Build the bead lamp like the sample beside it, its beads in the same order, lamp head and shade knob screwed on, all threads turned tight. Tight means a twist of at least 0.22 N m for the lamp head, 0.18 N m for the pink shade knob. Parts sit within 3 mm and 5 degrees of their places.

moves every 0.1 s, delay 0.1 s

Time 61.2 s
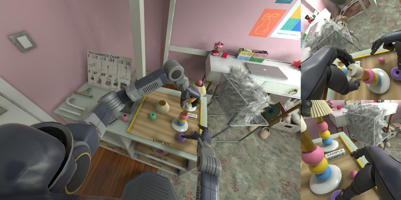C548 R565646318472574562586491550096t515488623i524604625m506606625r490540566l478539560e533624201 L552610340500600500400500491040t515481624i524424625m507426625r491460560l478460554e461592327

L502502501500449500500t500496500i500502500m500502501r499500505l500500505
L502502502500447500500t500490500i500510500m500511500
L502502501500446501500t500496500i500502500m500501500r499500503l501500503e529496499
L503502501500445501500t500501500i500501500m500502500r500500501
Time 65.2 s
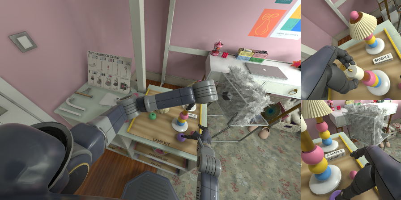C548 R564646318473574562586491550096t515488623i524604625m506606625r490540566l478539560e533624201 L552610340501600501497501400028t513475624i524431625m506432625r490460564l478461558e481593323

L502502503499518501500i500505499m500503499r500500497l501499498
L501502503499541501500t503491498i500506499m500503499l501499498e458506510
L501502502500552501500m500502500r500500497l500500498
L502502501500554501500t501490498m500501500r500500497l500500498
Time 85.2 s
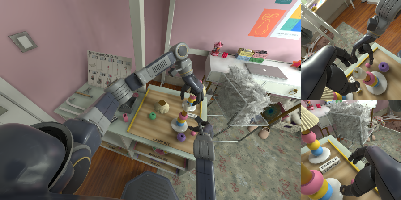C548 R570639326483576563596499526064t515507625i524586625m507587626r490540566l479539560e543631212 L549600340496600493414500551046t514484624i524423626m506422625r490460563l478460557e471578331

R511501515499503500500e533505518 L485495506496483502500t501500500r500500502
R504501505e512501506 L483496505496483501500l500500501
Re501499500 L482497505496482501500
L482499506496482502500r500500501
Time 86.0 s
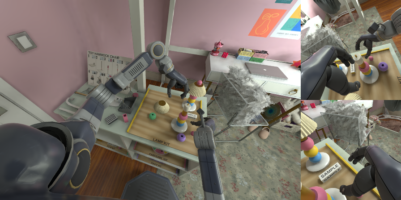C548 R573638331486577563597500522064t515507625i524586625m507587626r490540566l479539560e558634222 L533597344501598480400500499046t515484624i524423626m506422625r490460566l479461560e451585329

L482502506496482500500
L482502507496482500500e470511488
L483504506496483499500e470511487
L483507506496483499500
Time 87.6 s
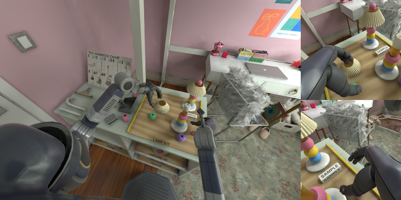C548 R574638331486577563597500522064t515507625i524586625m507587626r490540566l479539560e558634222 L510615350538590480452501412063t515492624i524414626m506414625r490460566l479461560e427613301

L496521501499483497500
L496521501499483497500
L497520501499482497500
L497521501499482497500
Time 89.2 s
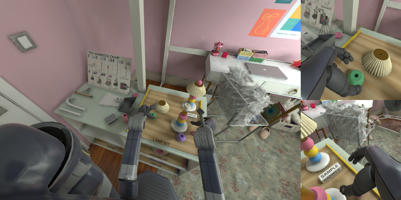C548 R573638331486577563597500522064t515507625i524586625m507587626r490540566l479539560e559634223 L502648351554578533552500415063t515492624i524414626m506414625r490460566l479461560e484626237

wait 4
R501502501
hold
hold
L504514504
L507525506t500495500i500504500m500504500
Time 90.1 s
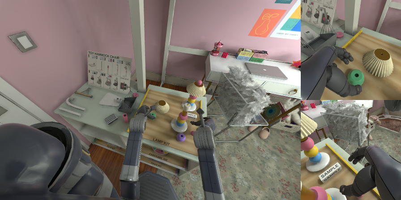C548 R573638331486577563597500522064t515507625i524586625m507587626r490540566l479539560e559634223 L502648351553578534553500415063t515492624i524414626m506414625r490460566l479461560e486625236

L508528506500499500500t500487500i500511500m500512500
L508525505i500512500
L506515503t500490500i500511500m500511500
L503506502t500498500i500499500m500499500r500500499
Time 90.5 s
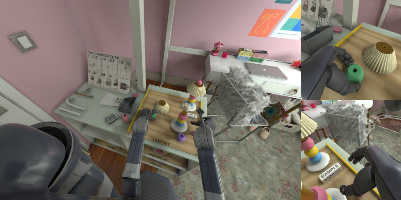C548 R573638331486577563597500522064t515507625i524586625m507587626r490540566l479539560e559634223 L504659353553578534554500416046t515484625i524422626m506422625r490460566l479461560e486625236

Lt501490498i499502499m500501499r500500497l500500498
Lt501483497i499505499m500504498
Lt501485497i499507498r500500497l501500497
R501502501 Lt501484497i499512498m500509498r500500497l501499497
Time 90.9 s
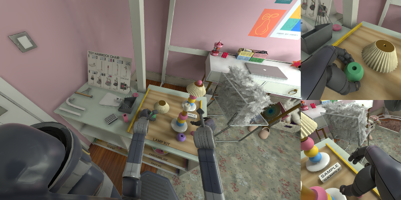C548 R573638331486577563597500522064t515507625i524586625m507587626r490540566l479539560e559634223 L505660354553578534554500416045t515482624i524421625m506422625r490460564l479461558e486625237

L500498502
L496492504r500500497l500500498
L491492506t501483497i499511499r500500497l500500498
L484497508
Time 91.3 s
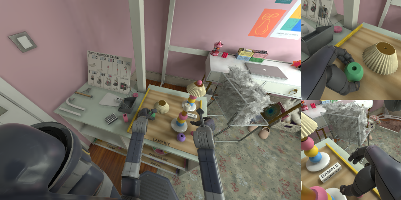C548 R573638331486577563597500522064t515507625i524586625m507587626r490540566l479539560e559634223 L503658354553578534554500416044t515482624i524422625m506424625r491460561l479460555e485625237

L484503508i499510499r500499497l500499498
L490509506
L497510503t501491499i499505500m500504500r500500499
L501505502t501500500i500501500m500501500r500501501l500501501
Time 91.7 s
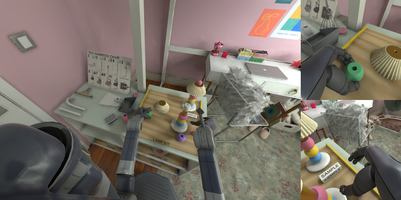C548 R573638331486577563597500522064t515507625i524586625m507587626r490540566l479539560e559634223 L496659356553578534554500416044t515482624i524422625m506424625r491459558l479460553e480628239

L502502502t500502500i500499500m500499500
Lt500503500i500497500m500497500r500500501
Lt500503500i500496500m500496500
Lt500507500i500493500m500493500r500500502l500500502
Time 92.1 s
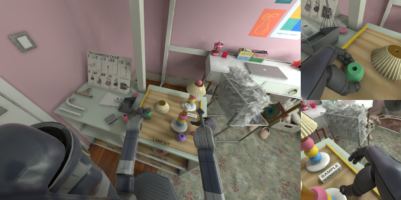C548 R573638331486577563597500522064t515507625i524586625m507587626r490540566l479539560e559634223 L496660356553578534554500416049t515485624i524421626m506422625r491460559l479461554e480628239

Li500495500r499500503l500500503
Lt500504500r499500504l500500503
Lm500498500r500500504l501500504
Lr500499503l501501502
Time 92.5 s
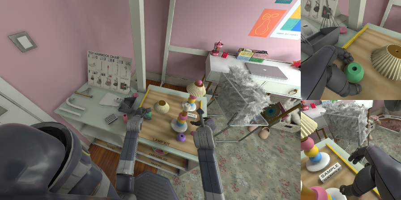C548 R573638331486577563597500522064t515507625i524586625m507587626r490540566l479539560e559634223 L496660356553578534554500416061t515491624i524415626m506415625r490460562l478461557e480628239

Lr500500502l500500502
Lr500500502l500500501
hold
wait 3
Re495500498
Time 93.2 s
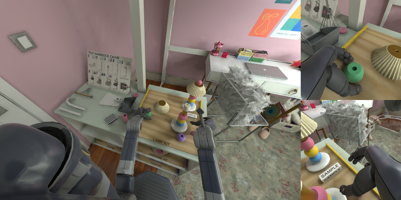C548 R573638331486577563597500522064t515507625i524586625m507587626r490540566l479539560e559634223 L496660356553578534554500416062t515492624i524415626m506415625r490460566l479461559e480628239

Re492500498
Re488499498
R501502501500500501500e480499498
Re468497499
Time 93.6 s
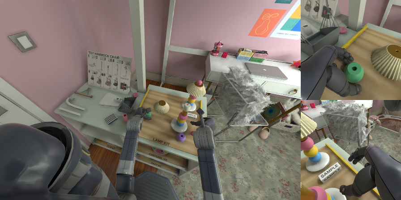C548 R573638331486577563597500522064t515507625i524586625m507587626r490540566l479539560e557634222 L496660356553578534554500416062t515492624i524415626m506415625r490460566l479461559e480628239

R501501502e457495500
Re452491502
Re451488503
Re452485504
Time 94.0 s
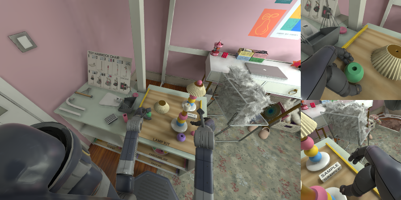C548 R573638331485576563597501522064t515507625i524586625m507587626r490540566l479539560e542632223 L496660356553578534554500416062t515492624i524415626m506415625r490460566l479461559e480628239

Re454482505
Re456479505
Re458477506
Re459474508
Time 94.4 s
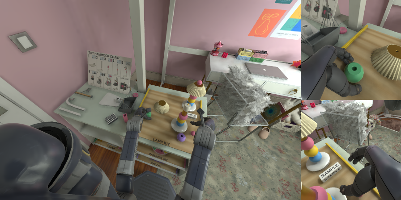C548 R573638331485577563597501522064t515507625i524586625m507587626r490540566l479539560e524625227 L496660356553578534554500416062t515492624i524415626m506415625r490460566l479461559e480628239

Re466476507
hold
hold
hold
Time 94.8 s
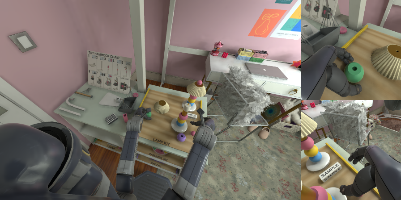C548 R573638331485577563597501522064t515507625i524586625m507587626r490540566l479539560e513618232 L496660356553578534554500416062t515492624i524415626m506415625r490460566l479461559e480628239

R502501501
R503499502500500499500
R505496504501499498500
R507493505502498497500
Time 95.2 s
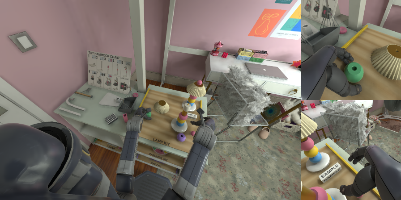C548 R574638331486577563597499522064t515507625i524586625m507587626r490540566l479539560e513618232 L496660356553578534554500416062t515492624i524415626m506415625r490460566l479461559e480628239

R509490506503497495500e509507492
R511486508504496494500e515511491
R511483508504495493500e518511492
R509481509504493492500e522512491
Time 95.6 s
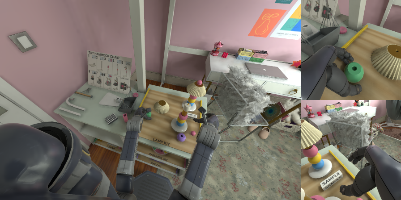C548 R577632334489574566596490527064t515507625i524586625m507587626r490540566l479539560e520623231 L496660356553578534554500416062t515492624i524415626m506415625r490460566l479461559e480628239

R507480509504492491500e527513491
R505479508504491490500e530514490
R502479508503489489500e534513490
R499482507502488488500e537510490
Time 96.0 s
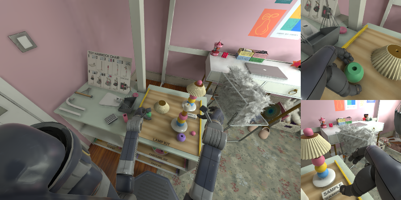C548 R579622337491572569589474539064t515507625i524586625m507587626r490540566l479539560e534629229 L496660356553578534554500416062t515492624i524415626m506415625r490460566l479461559e480628239

R495485505501487488500e539508488
R492489503500486488500e542506488
R489494500498485488500e546503487
R487500496496485488500e552500486
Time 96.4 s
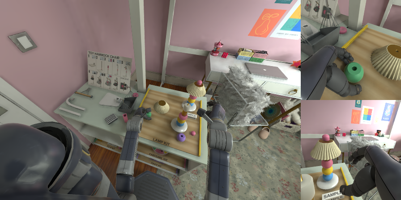C548 R576616337491573567572458555064t515507625i524586625m507587626r490540566l479539560e552634225 L496660356553578534554500416062t515492624i524415626m506415625r490460566l479461559e480628239

R487505493494485488500e554495487
R488511489493485489500e550491487
R488515487492485490500e545488487
R490518484490487490500e540486488
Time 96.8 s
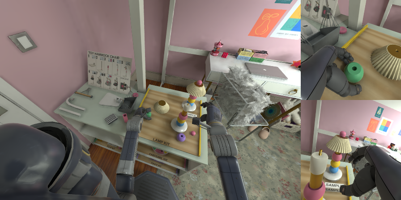C548 R569619333490581558549453573064t515507625i524586625m507587626r490540566l479539560e576631219 L496660356553578534554500416062t515492624i524415626m506415625r490460566l479461559e480628239

R493520482490488491500e535484489
R495520481490489492500e531484490
R497520480490490493500e527485492
R498519481491492494500e522486493
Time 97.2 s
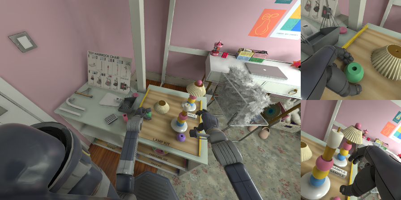C548 R565627323493590544528459587064t515507625i524586625m507587626r490540566l479539560e593624213 L496660357553578534554500416062t515492624i524415626m506415625r490460566l479461559e480628240

R500518483492493495500
R501515485493494496500
R501511488494496497500
R502508492496498498500
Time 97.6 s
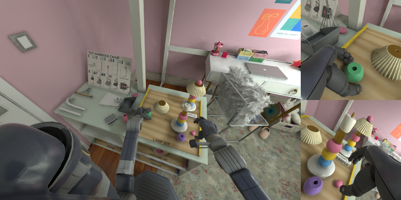C548 R565634315497594533517468593064t515507625i524586625m507587626r490540566l479539560e603617209 L496660357553578534554500416062t515492624i524415626m506415625r490460566l479461559e480628240

R502505497497498499500
R502503500
R501502501500500500500
hold
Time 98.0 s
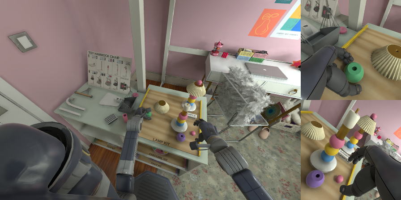C548 R565636313498595530514471595064t515507625i524586625m507587626r490540566l479539560e605615209 L496660357553578534554500416062t515492624i524415626m506415625r490460566l479461559e480628240

hold
Ri500501500
Rt500493500i500510498m500504499r500500502
Rt498478497i499525493m499518496r499504520l501497507
R502502501t498466490i498535487m498533490r496533545l498511534
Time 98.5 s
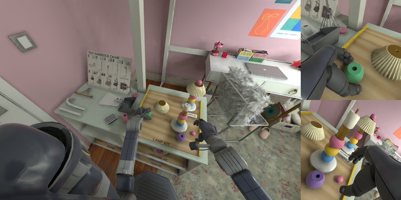C548 R565635313498595530515470594072t515504625i524591624m507589625r490540567l479539560e605615209 L496660357553578534554500416062t515492624i524415626m506415625r490460566l479461559e480628240

Rt500467485i498533484m498534487r496572542l493548544
Rt500477485m498527486r498584518l489584519
Rr501560495l492573495
Rt501495494r502522493l497542478
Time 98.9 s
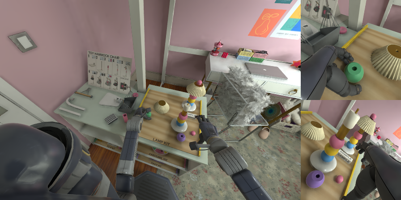C548 R565635313498595530515470594096t514467610i522628608m504627611r486614613l470600603e605615209 L496660357553578534554500416062t515492624i524415626m506415625r490460566l479461559e480628240

Rr501509495
R501498503l500506493 L501498500500501500500
R497488509l501501499 L495489496501503502500
R493478514l501500500 L489479494502505505500
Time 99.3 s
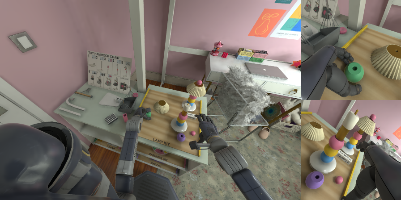C548 R564634314498595530515470594096t515464606i522629608m504630608r488630605l469625584e604615209 L495658356553578534553501415062t515492624i524415626m506415625r490460566l479461559e479628239

R491472517l500501500e484519542 L487473495503506506500
R490470518e486515550 L487469496503507507500
R488472520e493505556 L488466498503507507500
R487474523e505491561 L490465501503507506500
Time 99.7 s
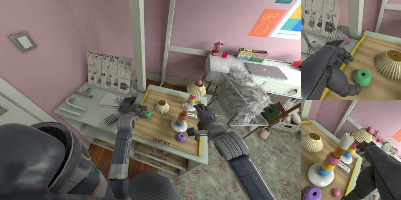C548 R559621321497595530514471595096t515464606i522629608m504630608r488630605l469625584e600622226 L489645353549581533544510411062t515492624i524415626m506415625r490460566l479461559e476629238

R486474526500500500500e509482564 L490464503503508507500
R482476531e503477567 L488460504503509508500
R476480537e495474567 L484456505504509508500
R473487542e488475561 L479457505504509508500
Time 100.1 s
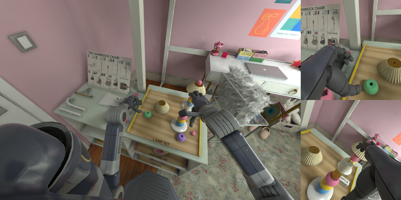C548 R553610332498596529515471595096t515464606i522629608m504630608r488630605l469624585e602615251 L483630353544584532533518407062t515492624i524414626m506415625r490460566l479461559e466632246

R472496543e482478551 L474460505504509509500
R473506543e478484541 L470463505504509509500
R474515541t500504504i500496504m500496504r500496504l502496505e476489532 L467466505504510508500
R477525538t500511510i500488510m500488510r500488510l502489511e476494524 L464470505504510508500
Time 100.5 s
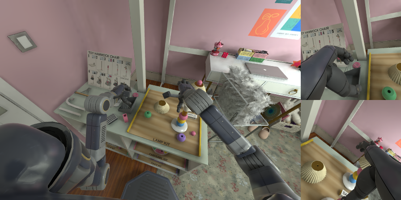C548 R540607350498596529515472595096t515464606i522629608m504630608r488630605l470624585e597606272 L471612354536588532517528405062t515492624i524414626m506415625r490460566l479461559e449633263

R480533534t500512510i500488510m500488510r500488510l502489511e477498517 L461473506504509509500
R483541529t500510507i500486509m500488509r500487509l501489509e479502511 L461475506504509508500
R485546525t500507504i500493504m500489507r500494504l500496503e479505507 L463477505504509508500
R487548522i500494503m500494503r500494503l500496503e479506505 L471482504503507506500
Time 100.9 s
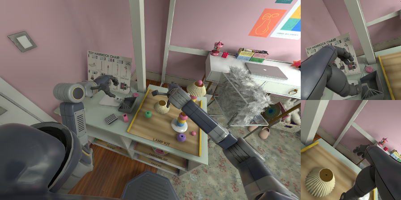C548 R529623366498596529515472595096t515476616i521615619m504617620r488616616l472611597e589606278 L451598356528590533496535406062t515492624i524414626m506415625r490460566l479461559e432627275

R489547519t500504502i500496502m500495502r500496503l500498502e480505505 L480488504502505504500
R492539515t500504502e483503505 L491494503
R495529511t500501501i499500500 L499499502500500501500
R499516506t500500499i500497501m500498501 L502501501
